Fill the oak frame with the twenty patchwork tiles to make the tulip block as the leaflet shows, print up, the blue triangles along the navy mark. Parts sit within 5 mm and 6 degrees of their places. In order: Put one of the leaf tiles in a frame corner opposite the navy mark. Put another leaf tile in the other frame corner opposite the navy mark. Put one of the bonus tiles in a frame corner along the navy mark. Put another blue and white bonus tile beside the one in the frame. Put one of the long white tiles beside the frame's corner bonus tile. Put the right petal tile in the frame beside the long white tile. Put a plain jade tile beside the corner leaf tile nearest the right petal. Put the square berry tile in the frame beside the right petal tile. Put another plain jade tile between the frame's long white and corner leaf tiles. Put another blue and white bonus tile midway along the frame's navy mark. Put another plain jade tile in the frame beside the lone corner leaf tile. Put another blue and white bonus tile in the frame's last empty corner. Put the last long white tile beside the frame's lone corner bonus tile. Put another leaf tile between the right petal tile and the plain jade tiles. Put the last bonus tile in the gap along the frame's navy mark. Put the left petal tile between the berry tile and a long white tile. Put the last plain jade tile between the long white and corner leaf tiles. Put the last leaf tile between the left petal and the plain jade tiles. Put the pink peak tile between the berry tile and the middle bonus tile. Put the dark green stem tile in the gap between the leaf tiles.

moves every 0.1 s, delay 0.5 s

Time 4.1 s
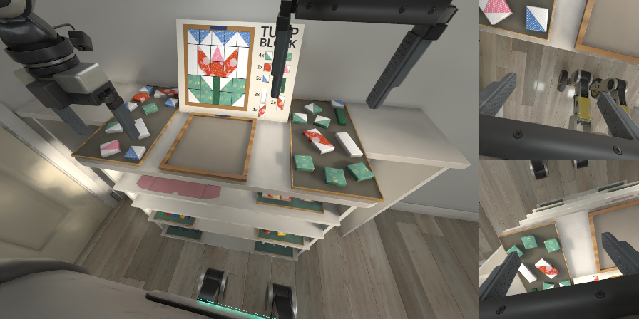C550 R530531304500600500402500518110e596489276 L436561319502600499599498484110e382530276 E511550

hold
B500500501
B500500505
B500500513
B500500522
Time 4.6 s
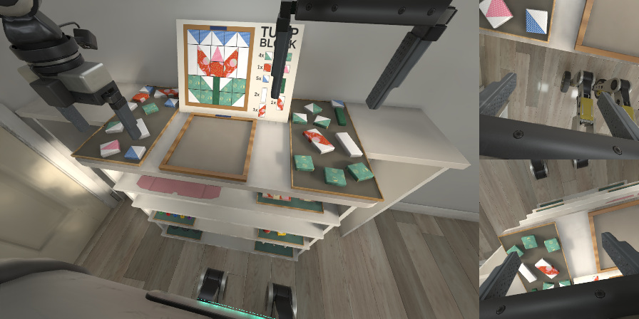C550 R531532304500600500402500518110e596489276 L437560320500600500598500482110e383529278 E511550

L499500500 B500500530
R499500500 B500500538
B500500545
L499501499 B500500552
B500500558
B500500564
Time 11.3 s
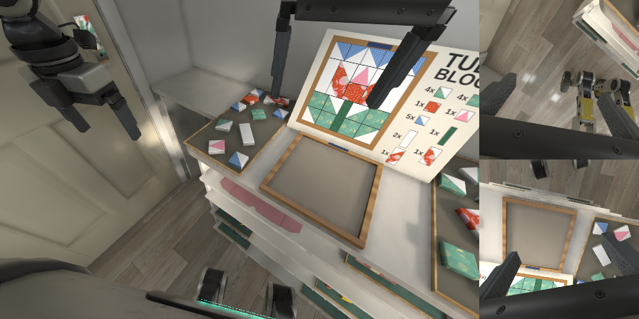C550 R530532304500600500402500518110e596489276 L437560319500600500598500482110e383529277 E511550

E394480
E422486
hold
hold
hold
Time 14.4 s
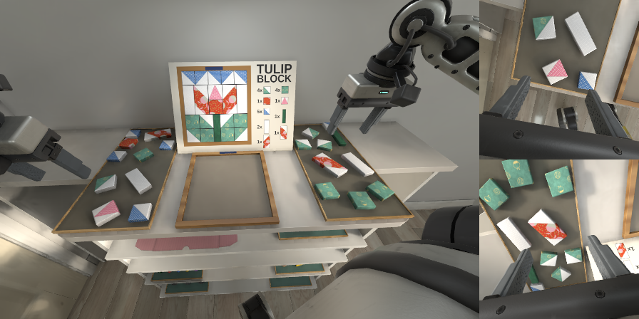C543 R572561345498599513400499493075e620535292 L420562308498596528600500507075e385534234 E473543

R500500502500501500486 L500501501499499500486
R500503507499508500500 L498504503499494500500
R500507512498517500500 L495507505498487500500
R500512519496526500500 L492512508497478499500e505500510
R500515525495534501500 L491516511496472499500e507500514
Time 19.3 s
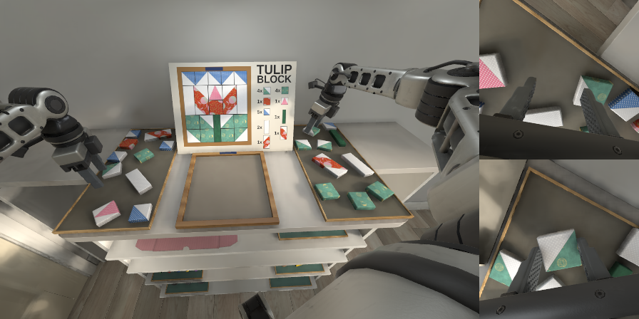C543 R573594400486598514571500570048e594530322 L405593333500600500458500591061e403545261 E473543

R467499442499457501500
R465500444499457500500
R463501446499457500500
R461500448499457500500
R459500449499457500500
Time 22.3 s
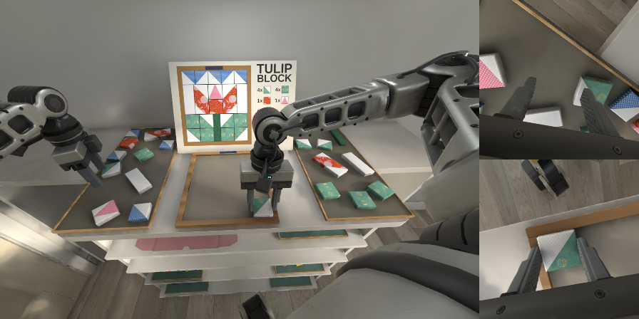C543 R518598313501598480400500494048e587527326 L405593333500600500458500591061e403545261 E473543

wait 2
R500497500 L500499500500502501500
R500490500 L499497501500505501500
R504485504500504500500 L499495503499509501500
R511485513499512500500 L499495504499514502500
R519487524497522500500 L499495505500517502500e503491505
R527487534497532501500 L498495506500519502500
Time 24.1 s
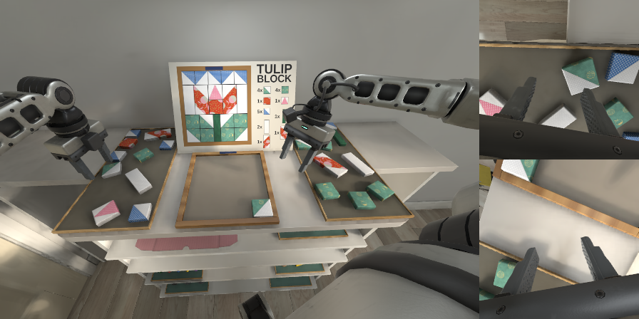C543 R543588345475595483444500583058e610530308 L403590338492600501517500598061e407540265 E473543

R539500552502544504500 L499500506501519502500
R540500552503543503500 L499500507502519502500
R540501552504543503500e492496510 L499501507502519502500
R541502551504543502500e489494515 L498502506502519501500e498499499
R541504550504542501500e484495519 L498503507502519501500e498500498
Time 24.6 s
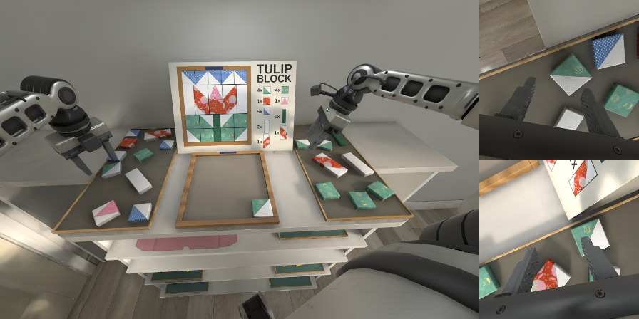C543 R563588372463593508521501598058e614532303 L402590342489599506552500586061e408540266 E473543

R540506548505541501500 L499505507502518501500
R533506541505535500500 L499504506502515501500
R524507529503525500500 L499504504501511501500
R514505518502515499500 L500504502500507501500
R505503508 L501502501
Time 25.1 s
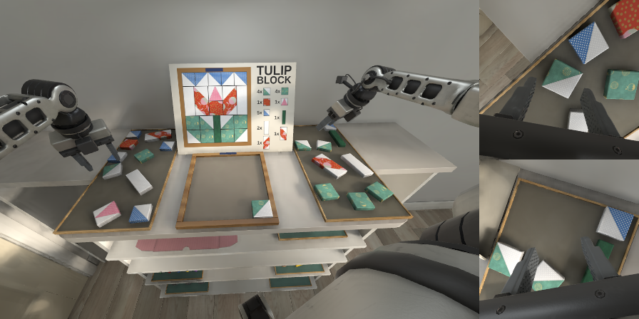C543 R585589400476589538586501551058e610531307 L401591345490599514579500562061e408540266 E473543

R500501503501501499500
R499500501
hold
R499500500500500500500 L500503500
L500509500
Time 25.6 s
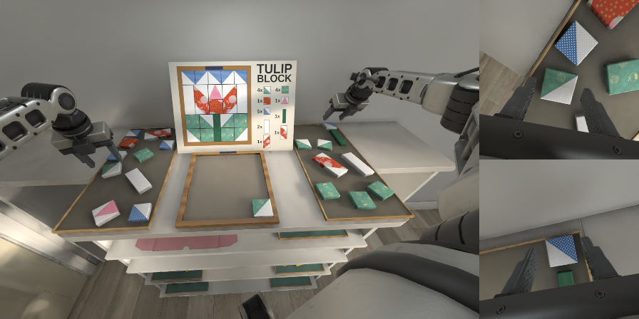C543 R599591416497587549600501505058e600531318 L401592347491598517590501543061e408541266 E473543

L500513500
L501513499
L500510499
L500507500
L500504501
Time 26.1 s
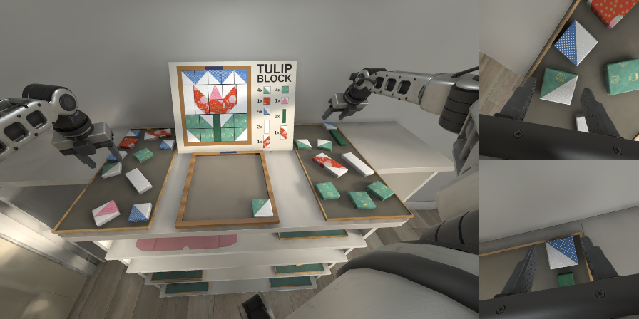C543 R599591417497587550600500505058e600531318 L401593347491598518590501543061e408541266 E473543

hold
hold
hold
L500500499500500499475
hold
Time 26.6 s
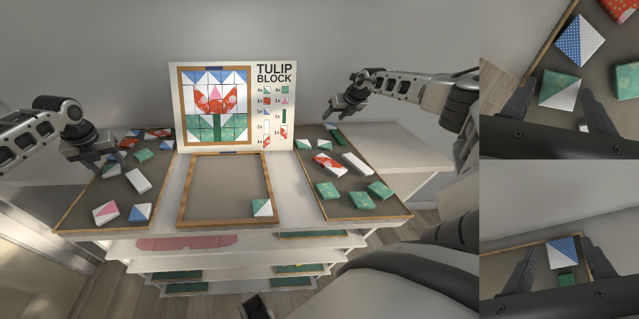C543 R599591416497587550600500505058e600531318 L401599347491598518590501543061e408544265 E473543

hold
hold
hold
hold
L500495500
L500486501
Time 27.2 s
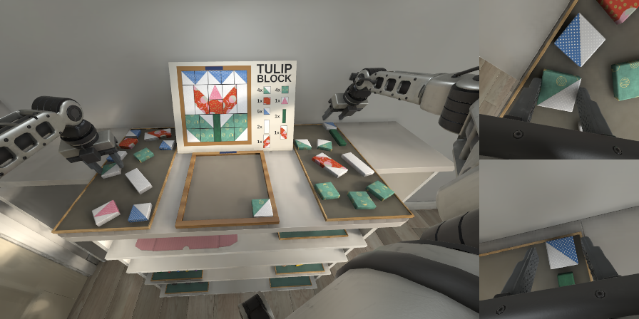C543 R599591416497587550600500505058e600531318 L401599347492598518590500543048e408544265 E473543

L506480498501505500500
L517481492501513500500
L531485485500523500500e483495486
L545489479499533500500
L554493474499540500500
L559497471499544499500
L562500470499546499500
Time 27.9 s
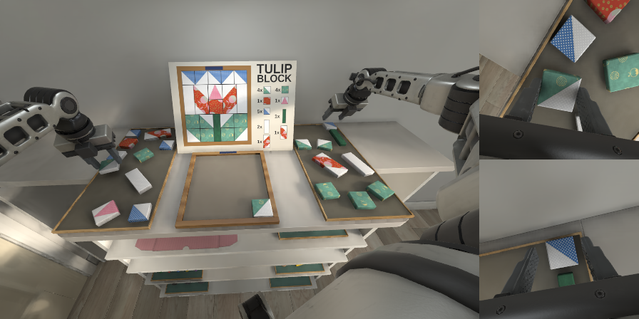C543 R599592416497587550600500505058e600531318 L403593346493598519593500538048e407542265 E473543

L562500469500547500500
L562500469500547499500e504502504
L562500469499546499500
L560502469499545500500
L557506470500544500500
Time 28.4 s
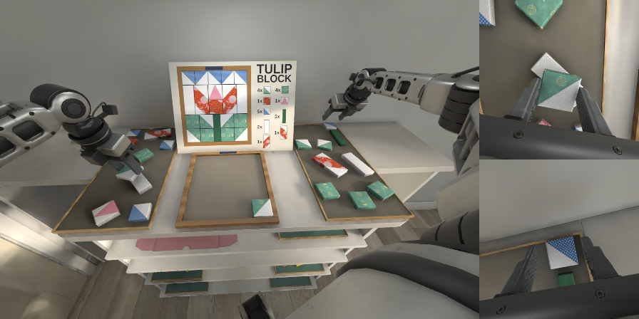C543 R599592417497587550600500505058e600531318 L429589334505598519596500471048e400543257 E473543

L548510475500537499500
L535512482499527499500
L521510489499516500500
L509505495500507500500
hold
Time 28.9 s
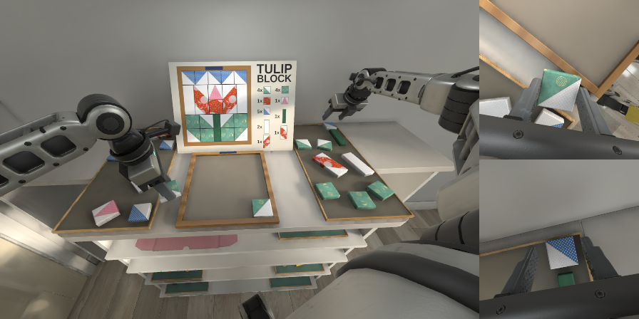C543 R599592416497587550600500505058e600531318 L462589318518598508541501409048e403545260 E473543

hold
hold
hold
R500506500 L499502501
R500512500 L498504501
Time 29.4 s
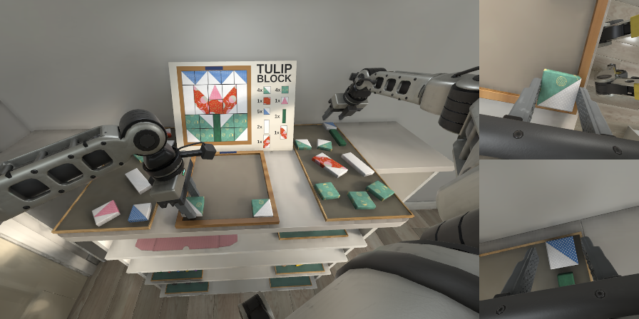C543 R599592416497587550600500505058e600531318 L476594311520598501506500400048e409548265 E473543

R500514500 L498508500
R499513500 L499510500
R499509500 L499510499
R500506500 L499508498
hold
hold
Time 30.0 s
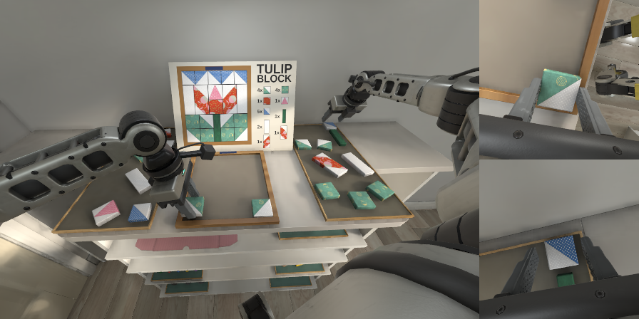C543 R599594416497587550600500505058e599532318 L475594311520598501506500400048e409548265 E473543

hold
R500500500500500500473 L499500500500500500512
hold
hold
L500500500
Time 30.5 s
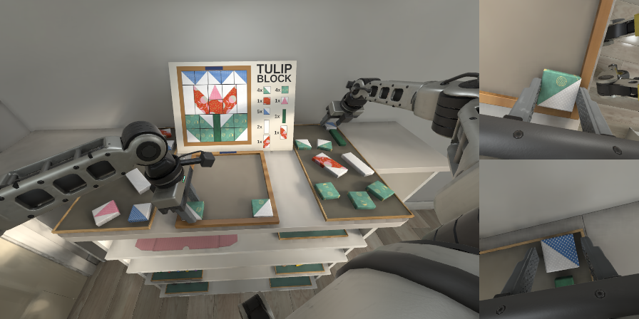C543 R599598416497587550600500505058e599533319 L475599311520598501506500400048e409551264 E473543

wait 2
R500495500 L500496500
R500486500 L500490500
R498482496 L496486498500495501500
R494485490 L489486495500487501500
R489490481 L479488490499477502500e482490487
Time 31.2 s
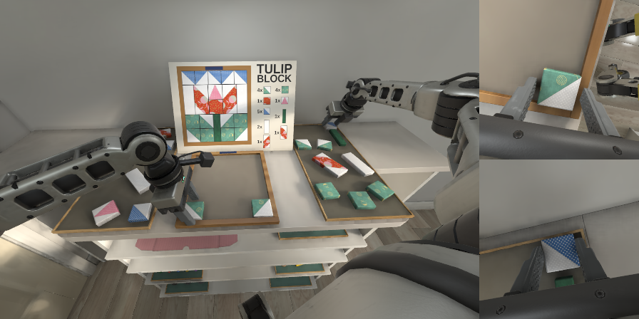C543 R599598416497587550600500505043e599533319 L475599311520598501506500400060e408551264 E473543

R484492474 L470489486499467503500
R480492469 L464489482498460504500
R477492467 L461491480497457504500
R475494468 L459494480497455503500
R473497469 L459497479496455503500
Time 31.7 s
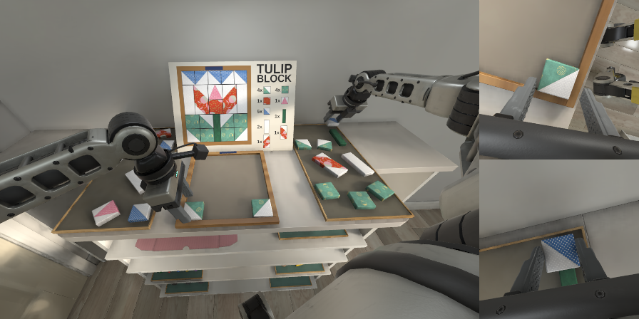C543 R597592413498587550600500505043e602531316 L471593309519598504519500402060e406548263 E473543

R472499470 L459499478495455502500
R471501471 L460500478495455502500
R469501472 L460501478495455501500
R468501474 L461501478495455500500e485495466
R467500476 L461500478495454500500
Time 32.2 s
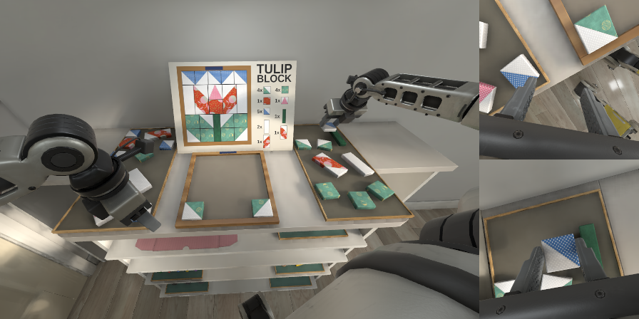C543 R586588397498586550600500505043e613532303 L451588299507599510582500443060e394544249 E473543

R465500478 L461500478495455499500
R464500480 L461500478496455498500
R463500482499499500500 L462498478497455497500
R462500484e488493517 L462497479497455497500
R461500485e484490520 L462496479497455496500
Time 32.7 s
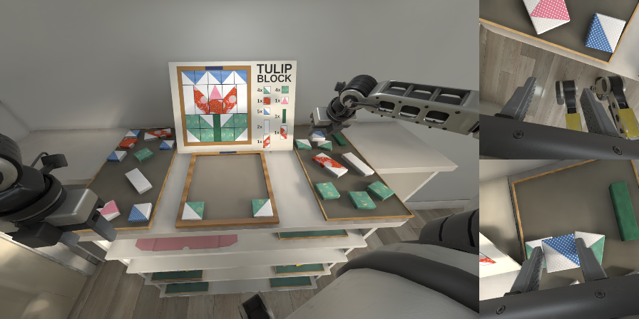C543 R570588381498586550600500505043e617533298 L429588287500600503597500524060e385543232 E473543

R461501487e481489523 L462496480498455496500
R460501489e478488525 L462496480499455496500
R460502491 L462495480500455496500
R460504492 L462495480500455496500
R460506494500499501500 L463495481501456496500
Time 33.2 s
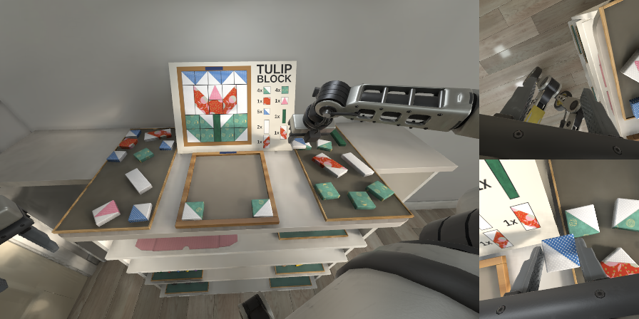C543 R550588371497587550600500506043e613532304 L409588274505600498545500589060e381541211 E473543

R461508496 L464496483502458496500
R468508498 L469496485502465497500
R476507499 L477497489501474498500
R486506500 L486498494501484499500
R494503500 L494499498
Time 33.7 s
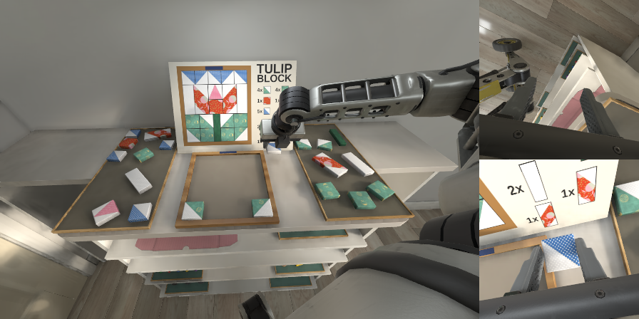C543 R528589365497587550600500506043e599526318 L388585263513599505463500593060e382536190 E473543

L499500499
hold
hold
R500501499
R500503499
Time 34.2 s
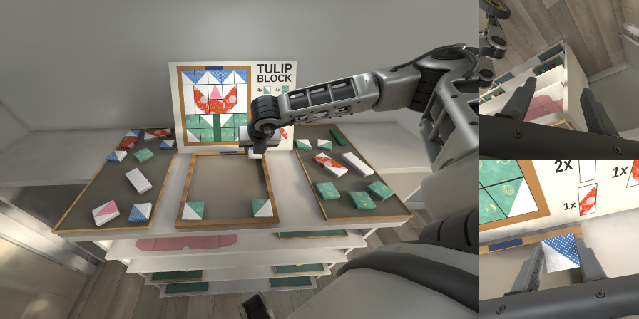C543 R515593364497587550600500506043e586525327 L376583257513598515423500563060e386533179 E473543

R500508499
R501511500
R502510501
R502507502
R501504502
hold
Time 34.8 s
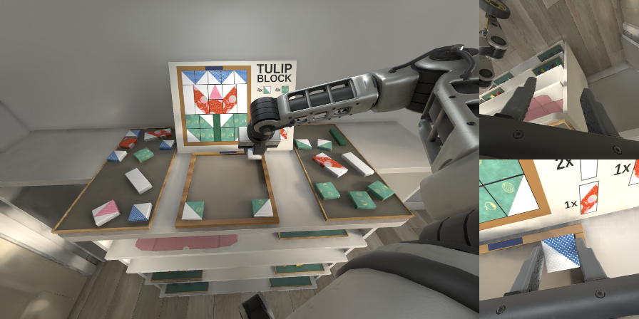C543 R515594364496587550600501506043e585525327 L376583257512598515423500564060e386533179 E473543

hold
R500500500500500500517
hold
hold
hold
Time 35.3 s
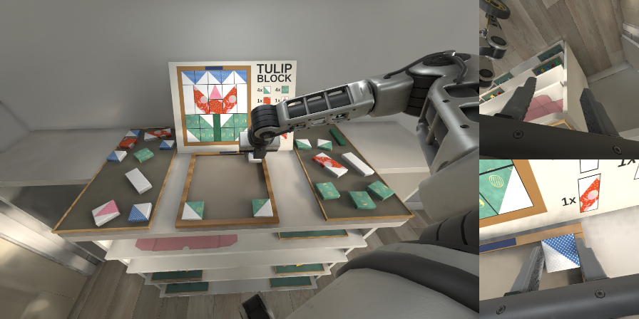C543 R515598364496587550600501506043e585527327 L376583257512598515423500564060e386533179 E473543

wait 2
R500499500
R500493500
R498486499500499500500e500491499
R488479498498492499500
R476476496494484499500
R463483493490474497500
R453492491488466496500
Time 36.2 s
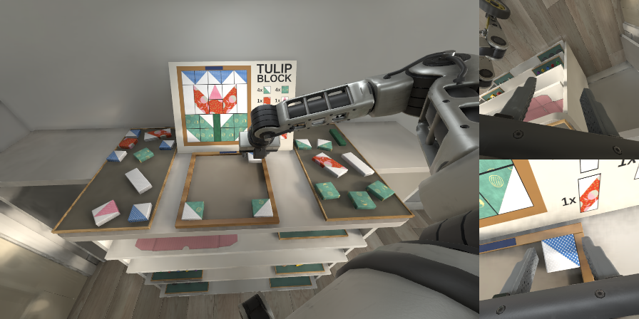C543 R515598364496587550600501506060e585527327 L376583257513598515423500564060e386533179 E473543

R446497490487461494500
R445497489488459492500
R447494488489460490500
R452490490491463490500
R463490492494471492500
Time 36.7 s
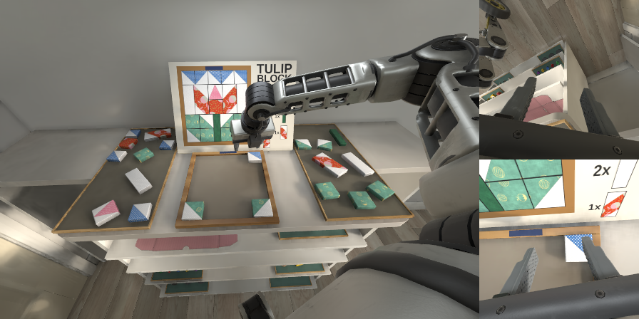C543 R506588362488591541596499529060e582522328 L376583257512598515423500564060e386533179 E473543

R475493495497480494500
R488496498499489497500
hold
hold
hold
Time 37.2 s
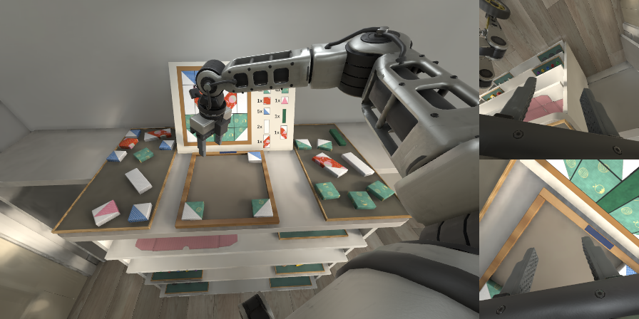C543 R478585356486599509553500585060e555521334 L376583257512598515423500564060e386533179 E473543

hold
B500500495
B500500485
B500500474
L501500501 B500500464
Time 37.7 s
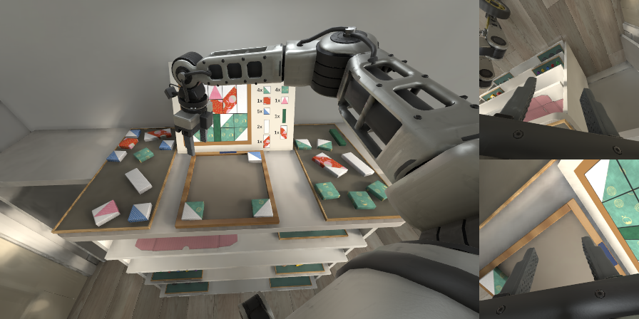C543 R471583355490599503535500594060e546521334 L376583257512598515423500564060e386533179 E473543

R501500500 B500500454
L500500501 B500500445
B500500438
L500500501 B500500432
R501500500 B500500427
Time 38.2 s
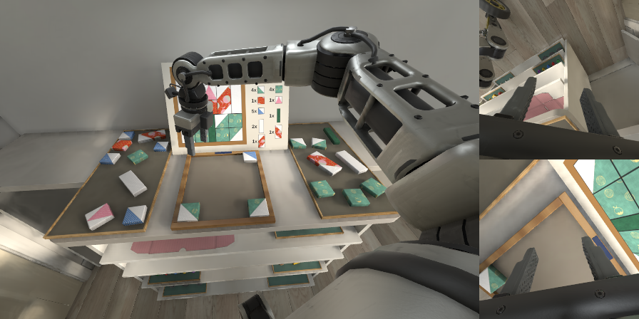C543 R471583355490599504536500593060e546521334 L376583257513598515423500564060e386533179 E473543

B500500423
B500500421
B500500420
B500500421
B500500424
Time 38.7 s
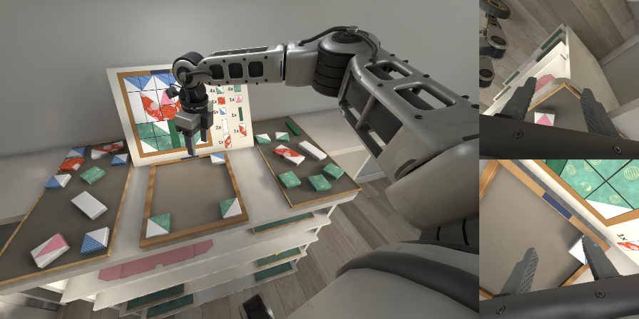C543 R471583355490599504536500593060e546521334 L376583257513598515423500564060e386533179 E473543

B500500428
B500500433
B500500439
B500500447
R499500500 B500500456
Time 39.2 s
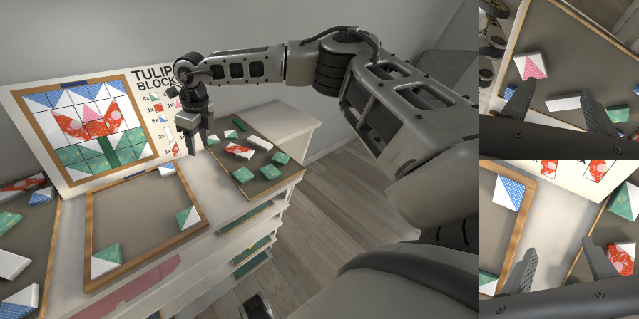C543 R472583355490599504536500593060e546521334 L376583257513598515423500564060e386533179 E473543

B500500466
L500500499 B500500476
B500500487
R499500500 L499500498
L499500499
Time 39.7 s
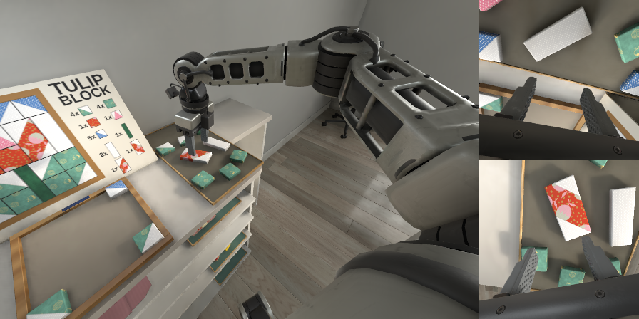C543 R472583355490599504536500593060e546521334 L376583257513598515423500564060e386533179 E473543

hold
hold
E501499
E514499
E541499
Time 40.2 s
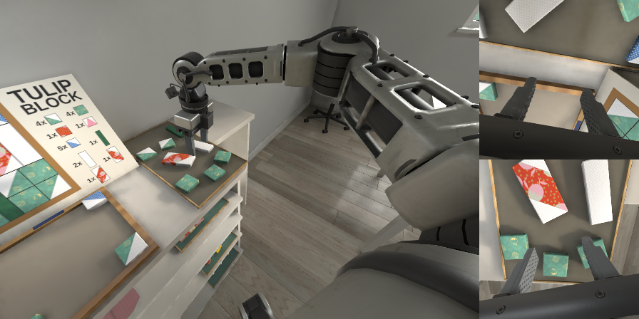C543 R471583355490599504536500593060e546521334 L376583257512598515423500564060e386533179 E473543

E576499
E608499
E630499
E638499
E631499
E610499
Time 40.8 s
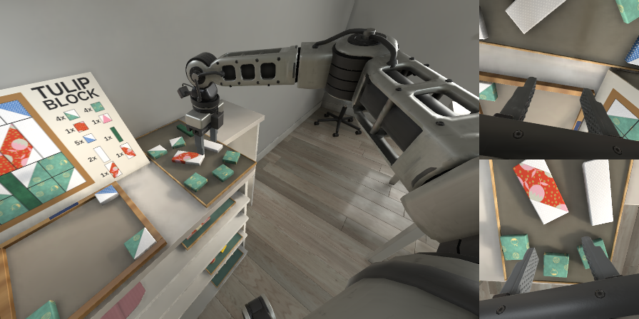C543 R483583358491599505544500590060e555521329 L379583269514598514429500571060e382533190 E478542

E578499
hold
hold
hold
hold
